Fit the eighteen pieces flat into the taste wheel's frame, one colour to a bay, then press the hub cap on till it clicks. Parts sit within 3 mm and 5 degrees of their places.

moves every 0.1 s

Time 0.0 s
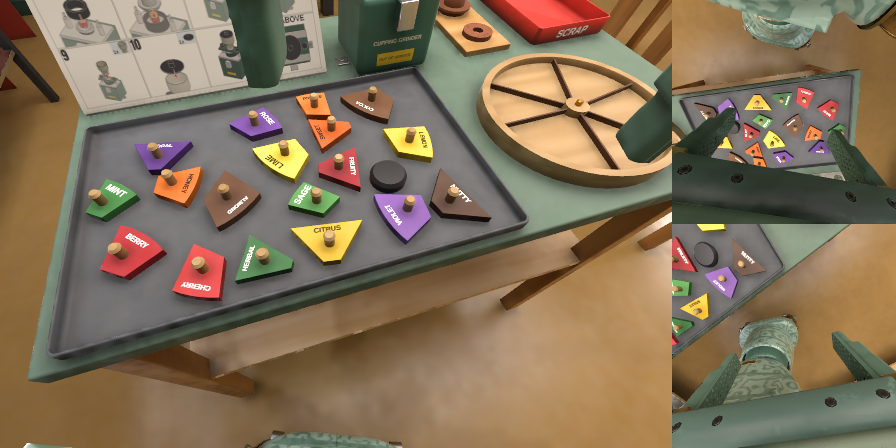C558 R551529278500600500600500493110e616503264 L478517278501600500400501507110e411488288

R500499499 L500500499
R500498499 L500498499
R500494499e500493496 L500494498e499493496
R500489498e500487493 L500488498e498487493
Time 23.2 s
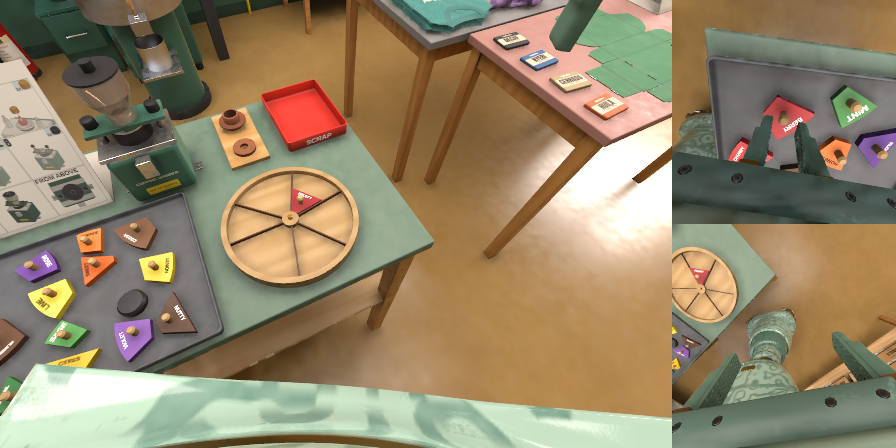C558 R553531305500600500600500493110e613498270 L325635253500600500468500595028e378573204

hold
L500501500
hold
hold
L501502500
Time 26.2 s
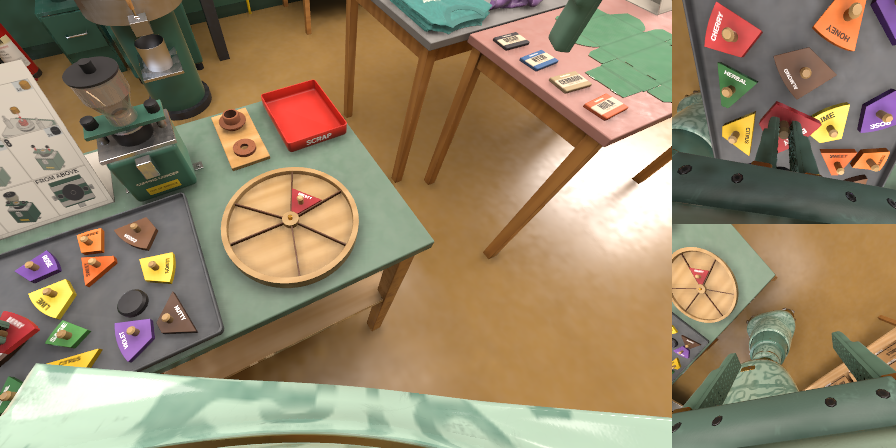C558 R553531305500600500600500493110e613498270 L367630281499600500475500597013e373569210

L561499542501504499500e481493546
L559499540501503499500e482490554
L551498534500503499500e485487554
L543498529e490488550
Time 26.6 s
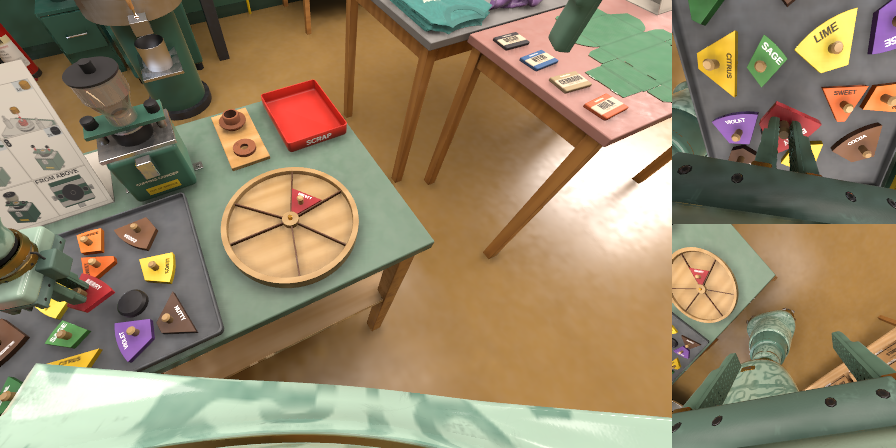C558 R553531305500600500600500493110e613498270 L389630296499600500479500598013e365564231

L539499527501502499500e498498545
L539499527501502499500e509520538
L542498529501503499500e520536537
L546498532501503499500e527540540
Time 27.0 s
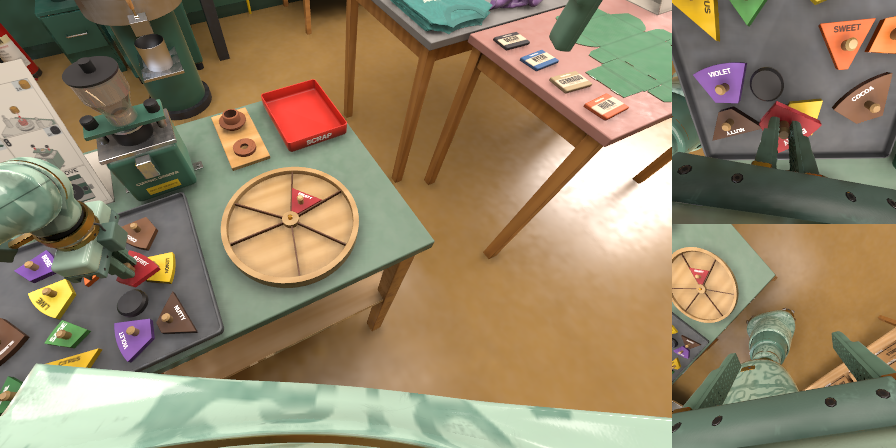C558 R553531305500600500600500493110e613498270 L408630308500600500482500598013e369570249

L552498537501503500500e536539548
L558498540501504500500e543534553
L560498541501504500500e548526554
L561498541501503500500e551520552
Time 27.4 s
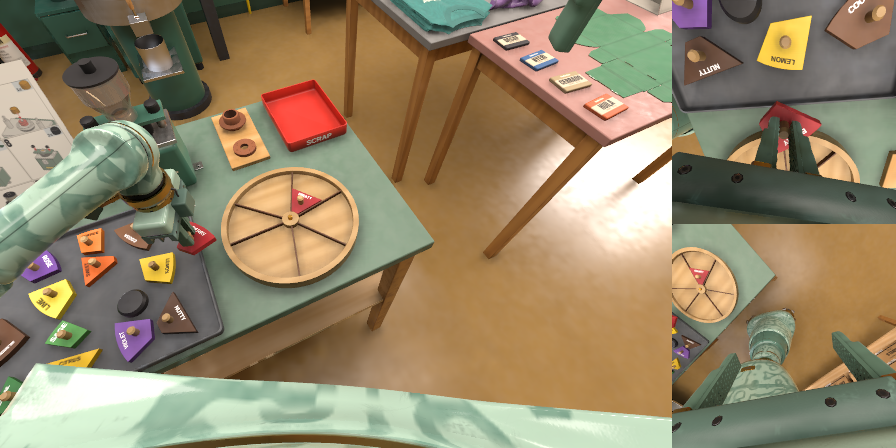C558 R553531305500600500600500493110e613498270 L432630325500600500487500599013e386585270

L560498540501503500500e554513548
L559498540501503500500e557507543
L559498540501503500500e560502538
L560499539501503499500e562498535
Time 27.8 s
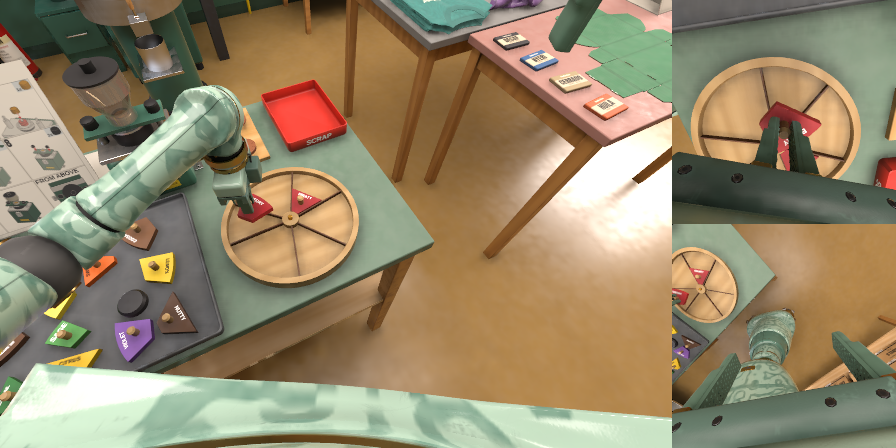C558 R553531305500600500600500493110e613498270 L458630342500600499491501600013e411588290

L559499538501503499500e562492530
L556500537501503499500
L547501532502502500500
L537506525502502500500e546486512
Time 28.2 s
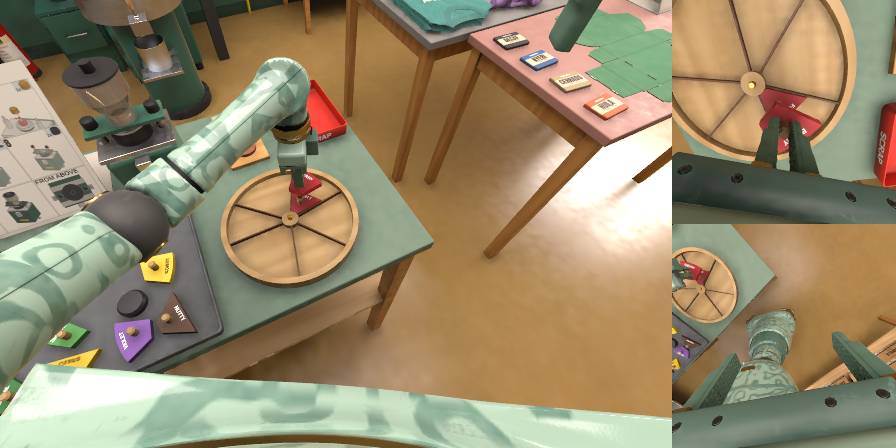C558 R553531305500600500600500493110e613498270 L479630356500600499495501600013e437582301

L524513516
L513518509
L505518504
L501516501
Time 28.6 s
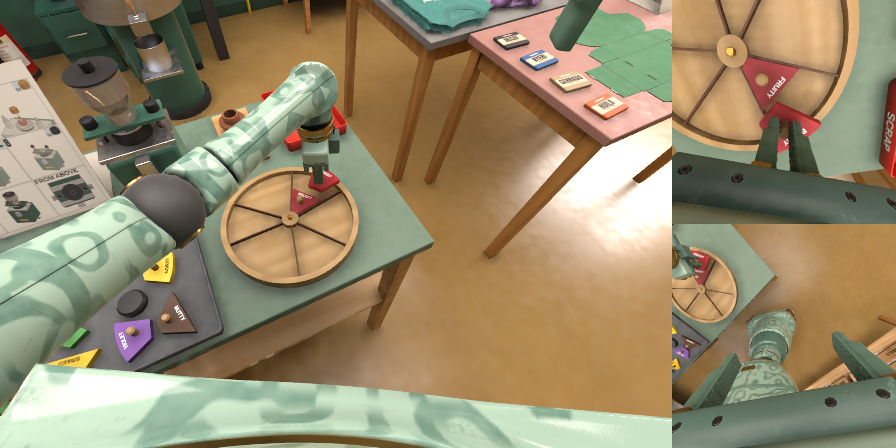C558 R553531305500600500600500493110e613498270 L488635362499600500497500600013e448578303

L499511499
L499506499
hold
hold
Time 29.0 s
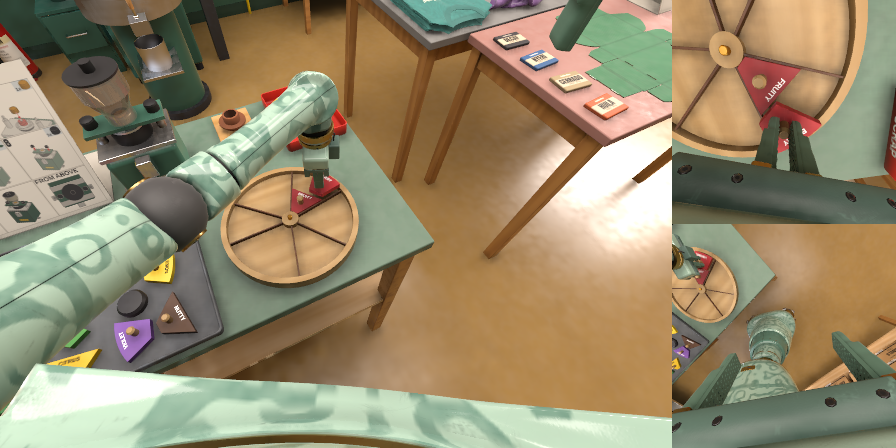C558 R553531305500600500600500493110e613498270 L488638362500600500497500600013e448579303

hold
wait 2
L499501500
L499503500
L500504500500501499500
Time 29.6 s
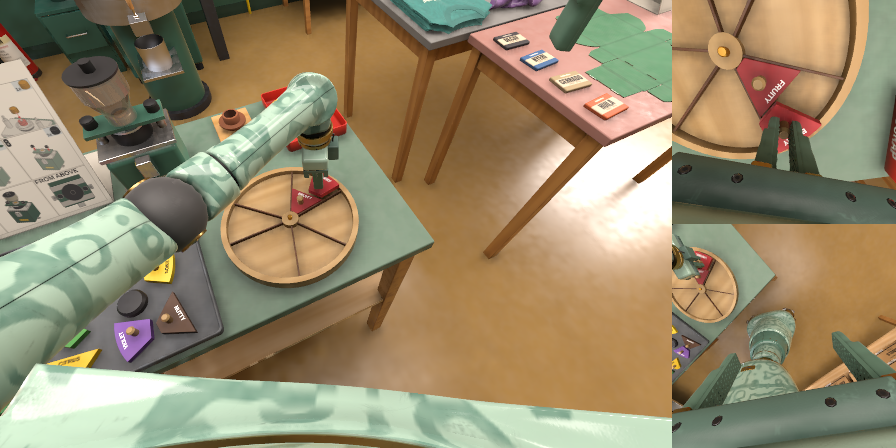C558 R553531305500600500600500493110e613498270 L488639362500600500497500600013e448579303

L500503500
L499503500500500500500
L499504500
L500505500
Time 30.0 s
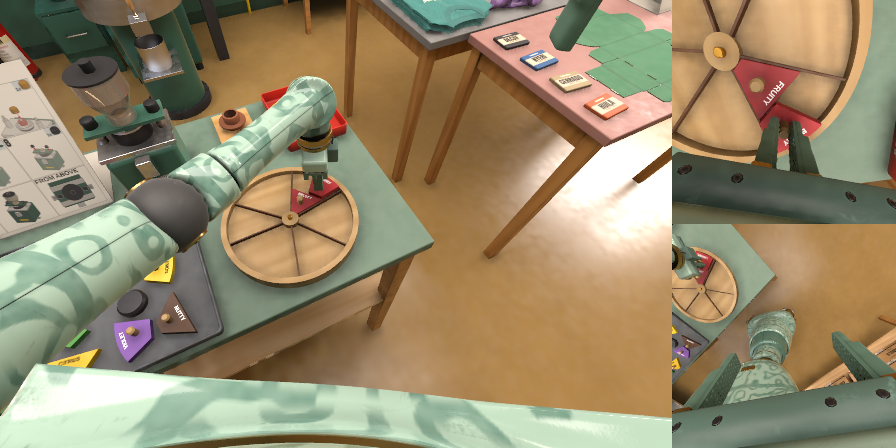C558 R553531305500600500600500493110e613498270 L488641362500600500497500600013e448579302

L501505499
L501504499
L501503499
L501502500
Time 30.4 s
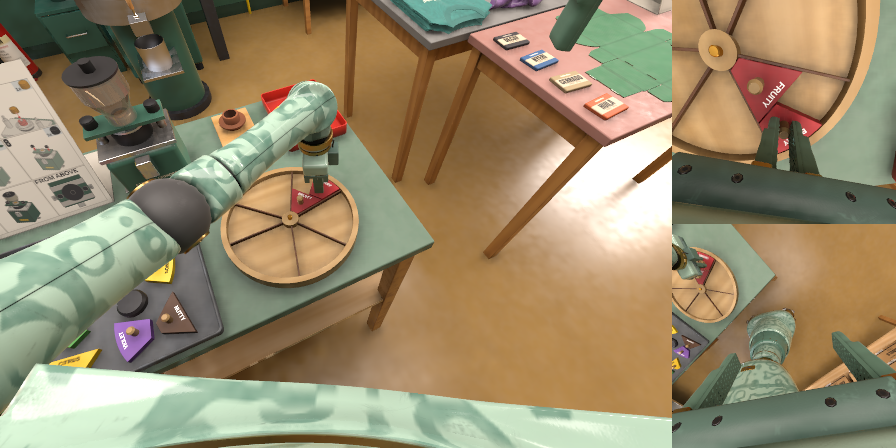C558 R553531305500600500600500493110e613498270 L488643362500600500497500600013e449579302

hold
hold
L500500500500500500512
hold
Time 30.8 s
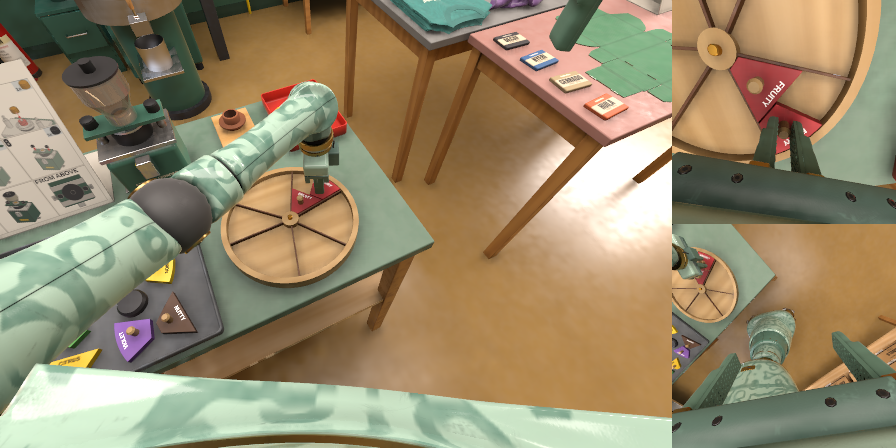C558 R553531305500600500600500493110e613498270 L488643362500600500498500600015e449579302

hold
L499496499
L499490499
L499484499
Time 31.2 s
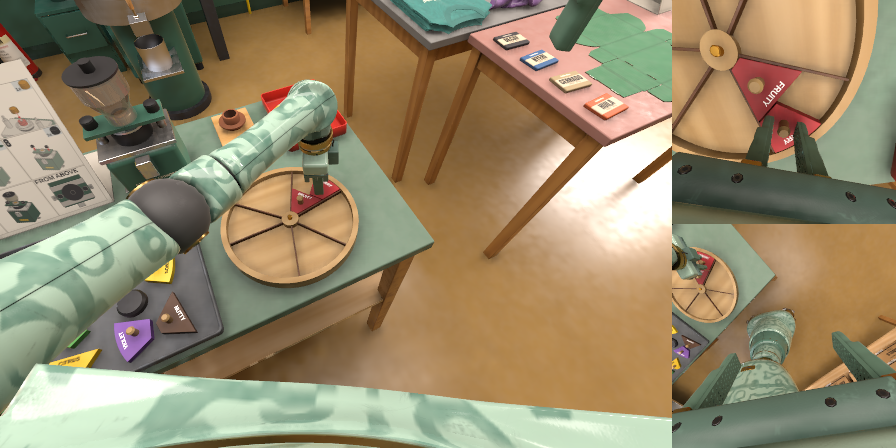C558 R553531305500600500600500493110e613498270 L488642362500600500498500600025e448579302

L499479499
L492481494500498500500
L482487487500495500503
L469494477499491500500
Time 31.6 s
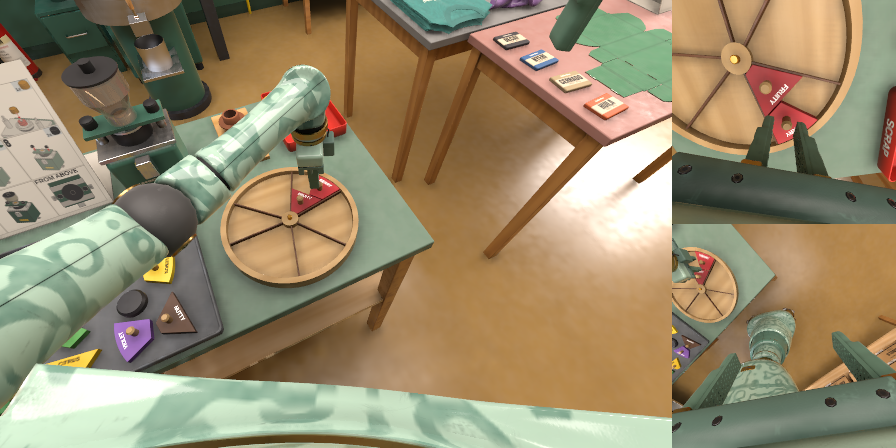C558 R553531305500600500600500493110e613498270 L485634360500600501494499600026e442582301

L456499468499486500500
L448501462499484500500
L444502459499483500500
L443502458498482500500
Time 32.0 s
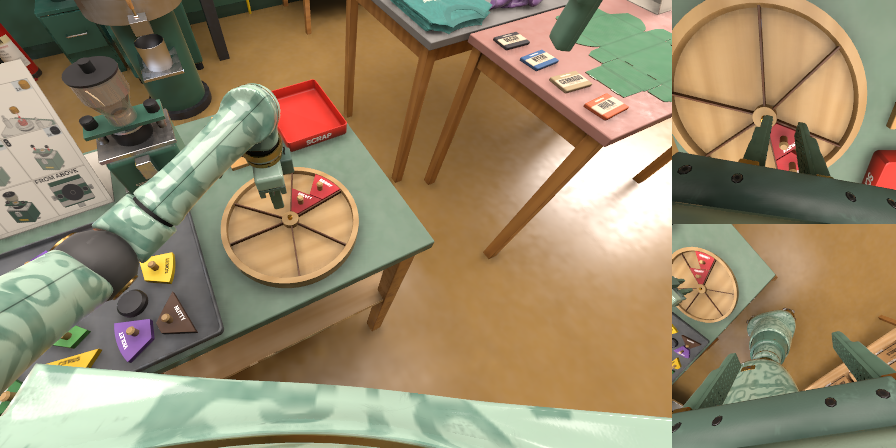C558 R553531305500600500600500493110e613498270 L467634347501600501476499597028e420592290

L443502456498481500500
L443502456498481500500
L443502456498482500500e446493455
L443501456498482500500e450488451
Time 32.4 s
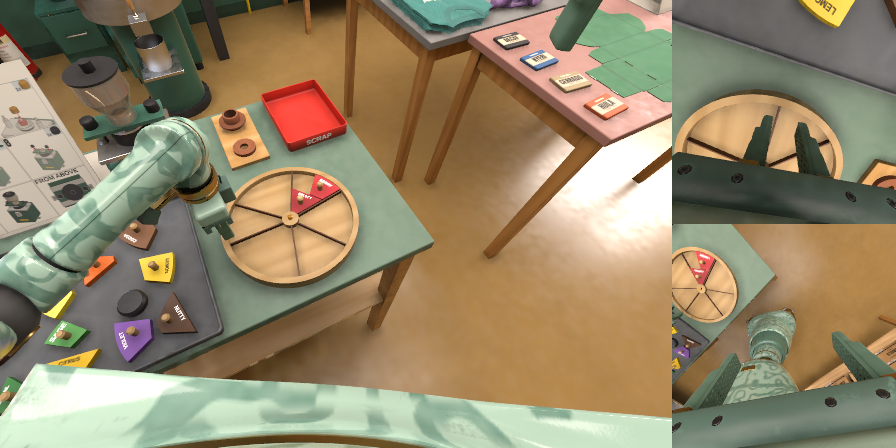C558 R553531305500600500600500493110e613498270 L441634327501600501448499585028e395592272

L444501455498482500500
L444502455498481500500
L444502454499481500500e457465444
L447502457499482500500e462457448
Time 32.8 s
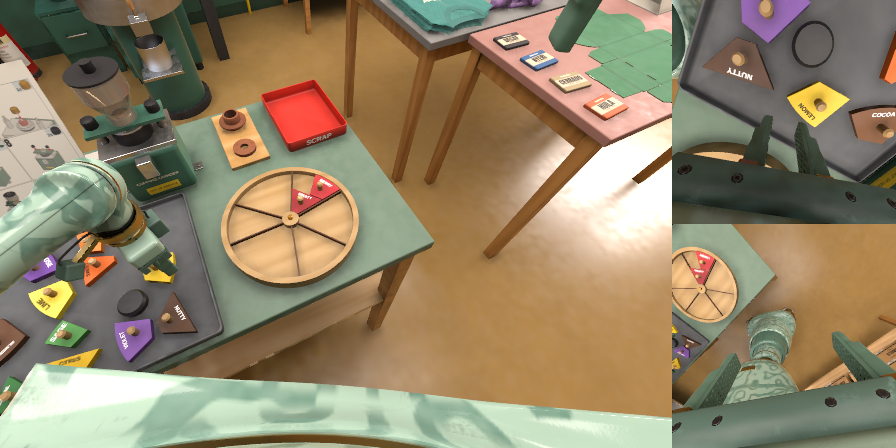C558 R553531305500600500600500493110e613498270 L417634309501600501427500568028e375581249

L452501460499484500500e471456454
L456500464499485500500e490479448
L452500461499484500500e507500435
L447501456499482501500e516504431
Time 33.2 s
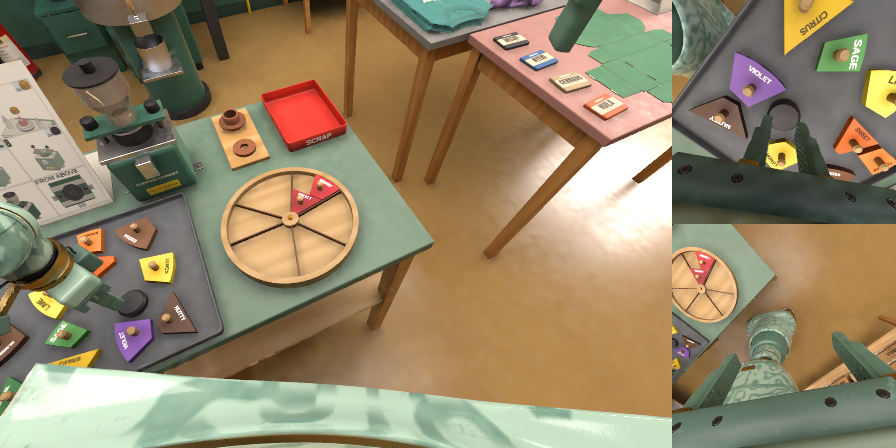C558 R553531305500600500600500493110e613498270 L397634293502600501413501550028e369571225

L444502452499482501500e521501435
L445501453499482501500e524499444
L445501453499481501500e526500453
L446501453499482501500e530509462
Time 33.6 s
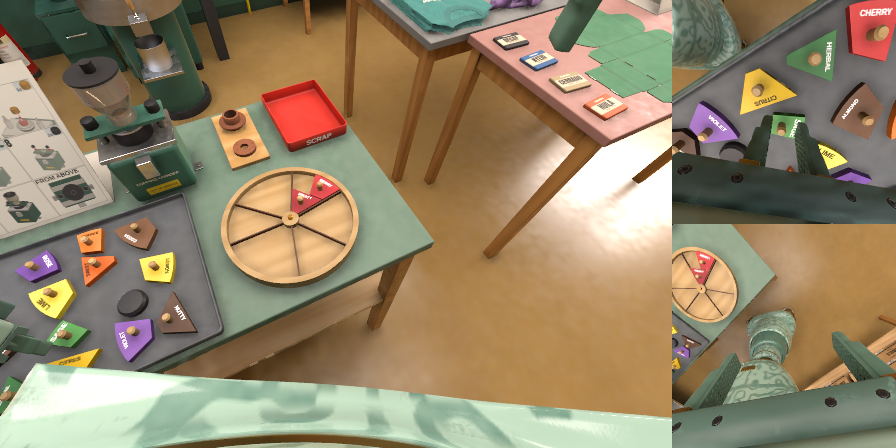C558 R553531305500600500600500493110e613498270 L374634274501600501403501526028e379572201

L449502454499482501500e527509471
L454502459499484501500e520506481
L463502467500487501500e517510490
L473502475500491500500e514512495
